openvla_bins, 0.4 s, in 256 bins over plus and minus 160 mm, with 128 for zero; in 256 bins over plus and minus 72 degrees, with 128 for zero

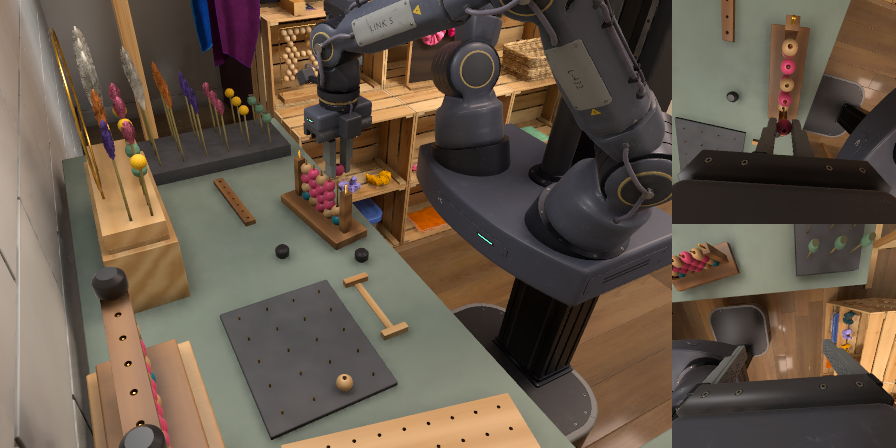R 17 -374 1101, -1 80 60, -44 -54 72, 110. L 3 -102 914, -1 80 60, 81 -35 47, 21. Base. Camera 612, 1 -80 -60

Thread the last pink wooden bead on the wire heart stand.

128 128 128 128 128 128 255 127 154 147 128 128 128 36 128 128 128
